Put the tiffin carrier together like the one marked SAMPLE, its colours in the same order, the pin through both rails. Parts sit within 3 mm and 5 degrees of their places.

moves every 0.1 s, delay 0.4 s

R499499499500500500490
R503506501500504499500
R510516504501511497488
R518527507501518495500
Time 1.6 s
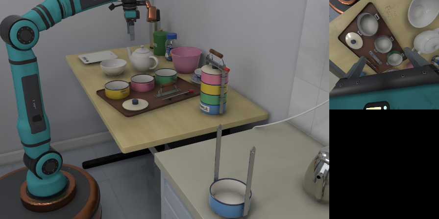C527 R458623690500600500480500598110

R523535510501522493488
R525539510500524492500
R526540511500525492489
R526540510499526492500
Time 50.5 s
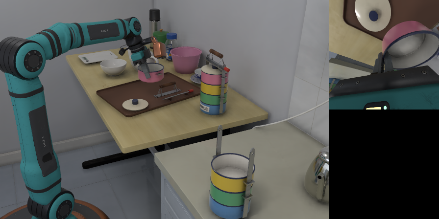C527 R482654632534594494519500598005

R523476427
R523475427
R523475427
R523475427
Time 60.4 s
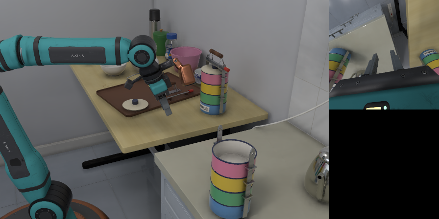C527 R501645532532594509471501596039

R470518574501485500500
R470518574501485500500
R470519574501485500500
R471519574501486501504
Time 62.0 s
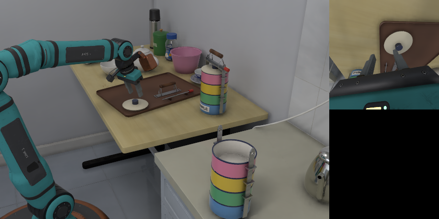C527 R466668620521595525422501563050

R498500504501499501500
R499499501
hold
hold
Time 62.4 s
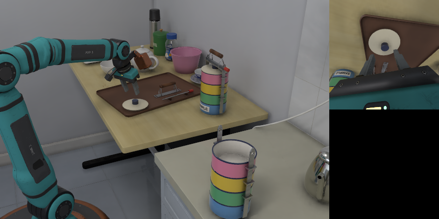C527 R462671632519594527418501557053

hold
hold
hold
hold
R500499498
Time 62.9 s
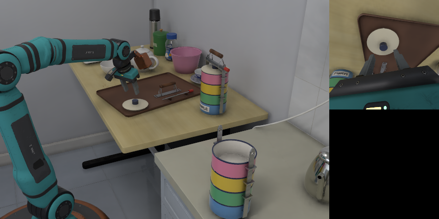C527 R461672632518594527417500556053

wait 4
R501510502500500500494
R503521505500500500492
R505532508
R507536510
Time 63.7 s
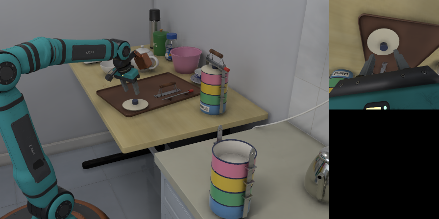C527 R462672632518594527417500556053

R506533509
R504525507
R502515504
hold
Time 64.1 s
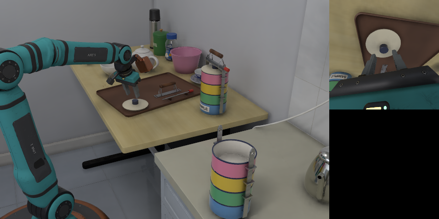C527 R463678634518594527417500556045

R500502500
hold
R499499499500500499460
R499499499500500499460
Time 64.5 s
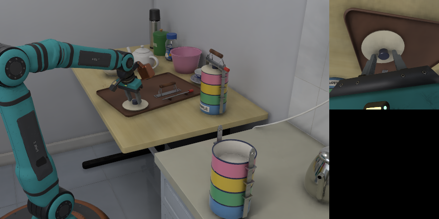C527 R464686636518595527417500556045

R499499499500500500460
R499499499500500500490
R500499499500500500490
R500499499500500500490
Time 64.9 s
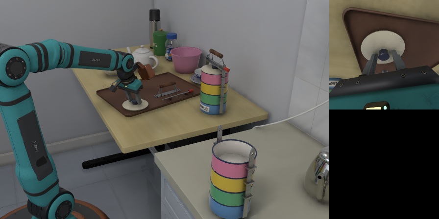C527 R464686636519594527417500556032

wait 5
R499483499
R501467496500501500500
R508454482500504500500
R515451466500507500500
R524456450500511500500
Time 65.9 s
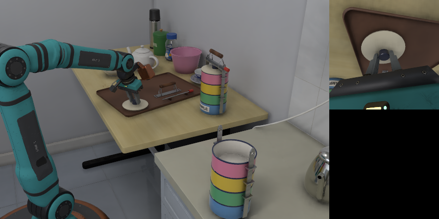C527 R464686636519594527417500556029

R528461440500513499500
R531466435500515499500
R531468433500515499500
R531469433500515500500
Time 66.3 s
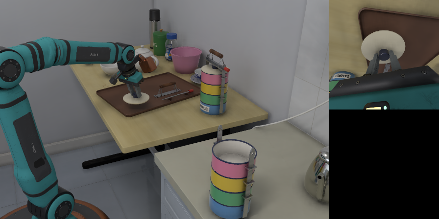C527 R468673629519595526420500561029

R532469433499515500500
R532469432499516500500
R532468432499516499500
R532468432499516499500
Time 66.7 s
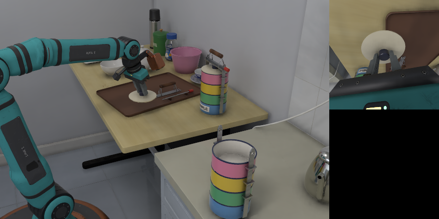C527 R476664612523594524429499571029

R532469432499515499500
R532469432499515499500
R532469432499515499500
R531469432499516500500
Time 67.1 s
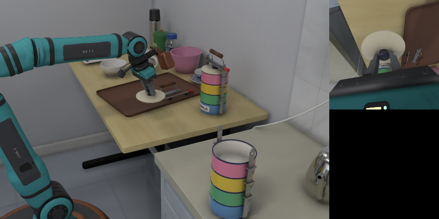C527 R487654589526594520443499582029

R531469432499516500500
R532469432499516500500
R532469432499515499500
R532469432499515499500
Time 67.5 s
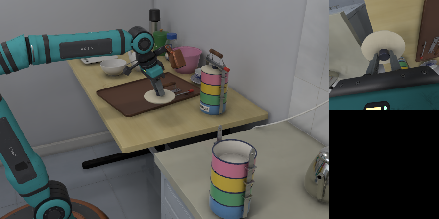C527 R496646572529594516455499589029

R532469432499516500500
R531469432499516500500
R531469432499516500500
R532471432499515500500
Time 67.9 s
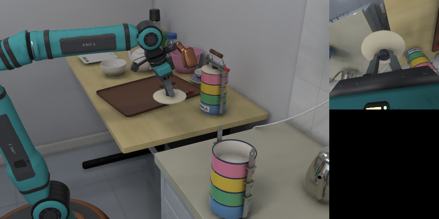C527 R506636552531594511470499595029

R532472431499515500500
R532474430499515500500
R532476429499516500500
R532479429499516499500
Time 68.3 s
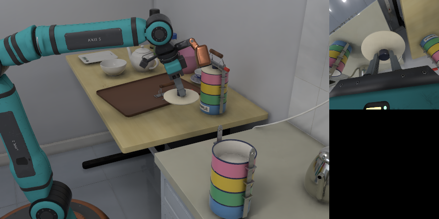C527 R515627531532594506486499599029

R533482428499516500500
R533486428499515500500
R533489427499515500500
R533495427499515500500
